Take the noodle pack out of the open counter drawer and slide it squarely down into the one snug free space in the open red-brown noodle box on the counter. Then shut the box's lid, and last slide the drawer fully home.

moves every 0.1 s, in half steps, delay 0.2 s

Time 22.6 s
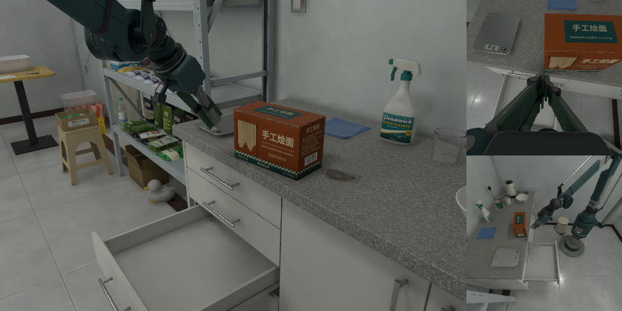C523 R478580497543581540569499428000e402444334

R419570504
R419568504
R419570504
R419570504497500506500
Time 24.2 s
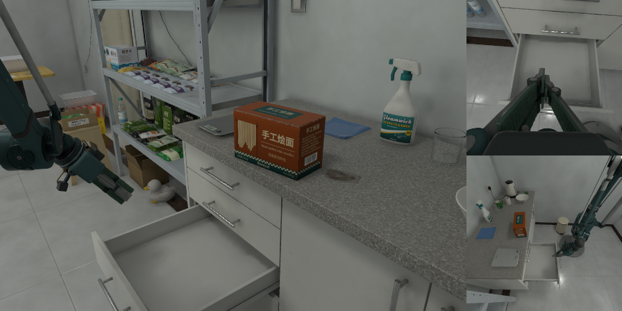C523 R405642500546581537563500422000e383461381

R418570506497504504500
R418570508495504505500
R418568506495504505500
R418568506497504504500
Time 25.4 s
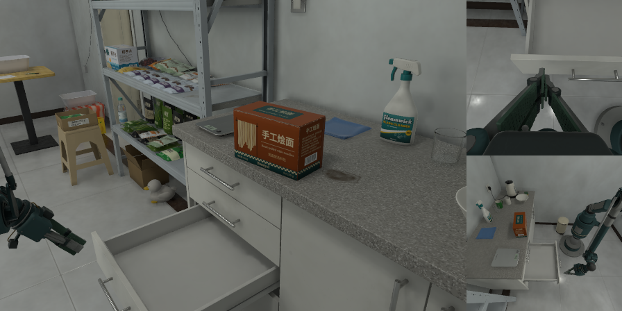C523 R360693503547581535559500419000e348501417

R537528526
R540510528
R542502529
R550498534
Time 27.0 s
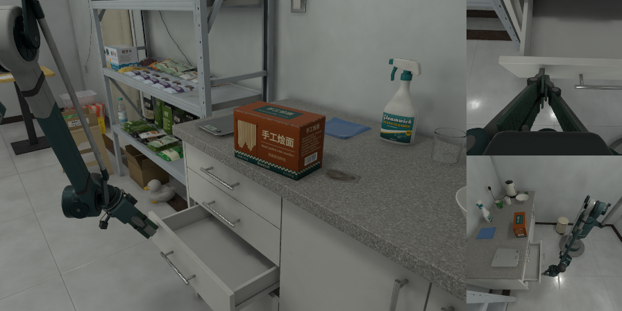C523 R419702545545583532559500419000e388516435

R588502562
R582502559
R575500554
R561500541
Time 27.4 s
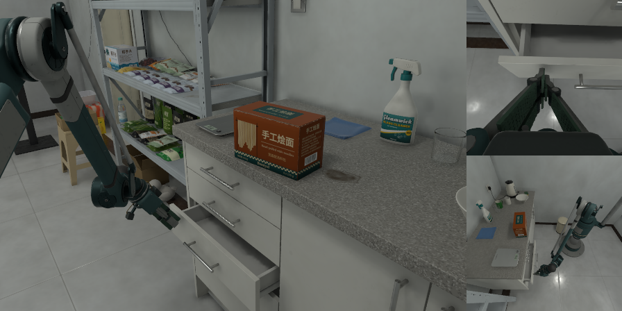C523 R438702559545583532559500419000e399522438

R546500531
R527500522
R516500513
R507500505
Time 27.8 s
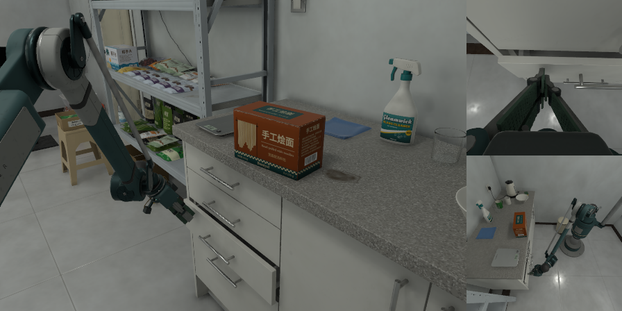C523 R448702566546583533559500419000e405526440

hold
hold
hold
R502498500
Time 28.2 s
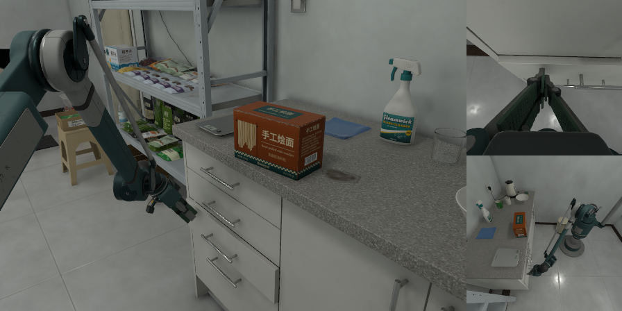C523 R449702567546582534559500419000e405526440

R505500505
R509500507
R509500507
R509500505
R509500505
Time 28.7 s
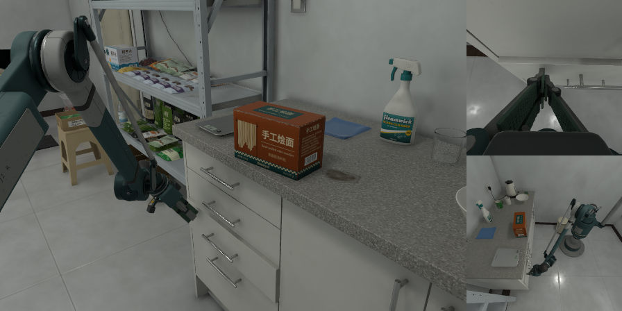C523 R451702568546582533559500419000e406527440

R509500507
R509500507
R509500505
R500500500
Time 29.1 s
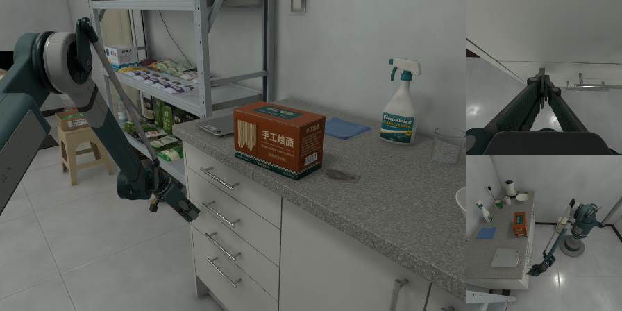C523 R453702570546582533559500419000e407528441

hold
hold
hold
hold
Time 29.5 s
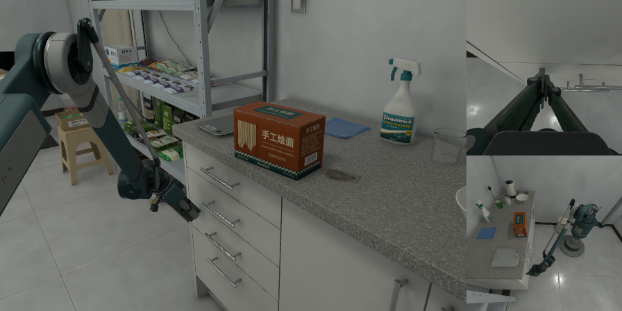C523 R453702570546582533559500419000e407528441

hold
R480498487500502500540
R458492471500502500540
R439482459500500500540
R434476452498500500540
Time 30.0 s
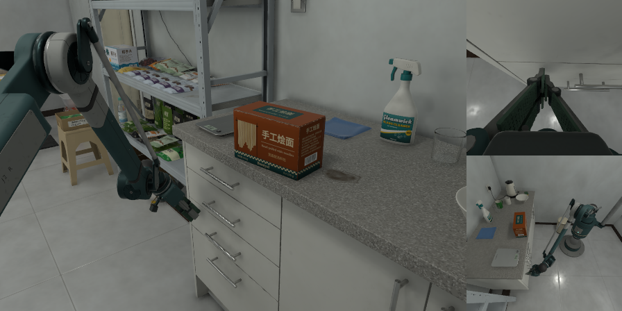C523 R450702568546582533558500419000e404525440

R432466451498500500540
R436460456498500500540
R450460466498502502540
R467466479498502502540
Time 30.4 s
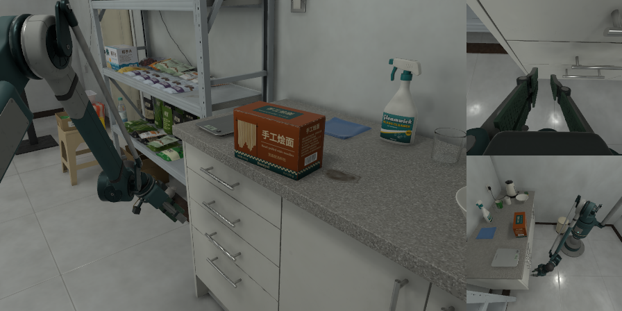C523 R436695557546582534559500419047e396515435

R486480488498500502540
R494494497498500500540
R500502500498500500540
R500500500500500500533
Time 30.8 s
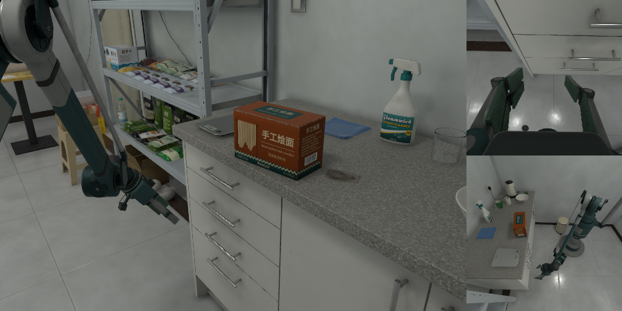C523 R430689553546582534559500419121e394510432

hold
hold
hold
hold
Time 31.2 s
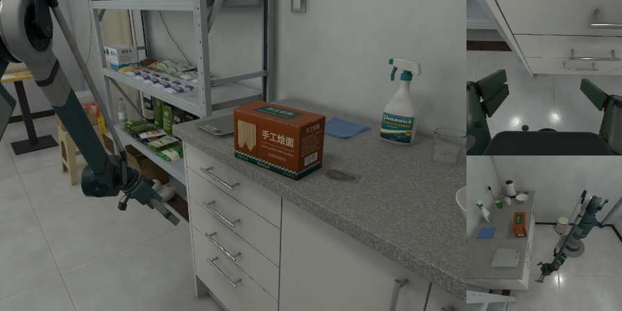C523 R429689553546582533559500419164e394510432

hold
hold
hold
hold
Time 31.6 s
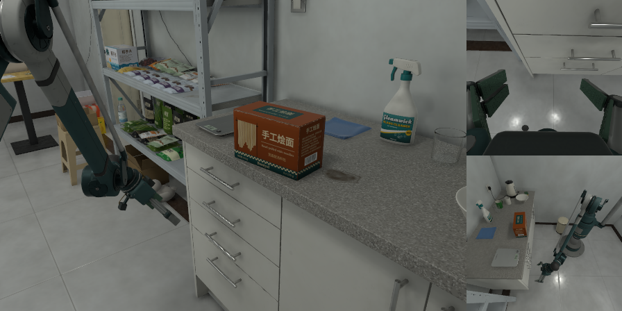C523 R430689553546582533558500419164e394510432

hold
hold
hold
hold
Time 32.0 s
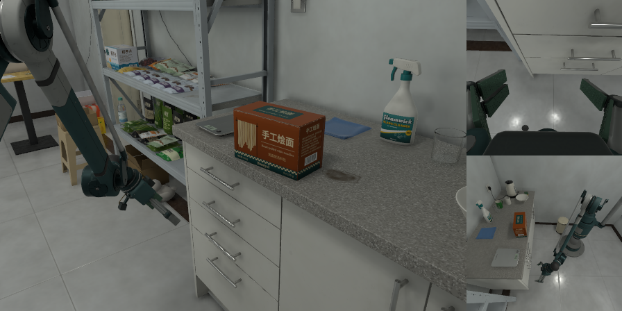C523 R430689553546582533558500419164e394510432

done
